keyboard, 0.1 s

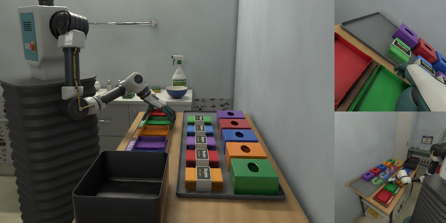R -43 457 1442, 2 100 4, 100 -1 -8, 96, tips 18 -28 114, 21 121 115, 4 118 118, -12 118 115, -28 112 97. Base. Camera 486, 0 28 96, 100 1 0

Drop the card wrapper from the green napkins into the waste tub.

> thumb 3 0 0 index 0 -2 1 ring 0 1 -1
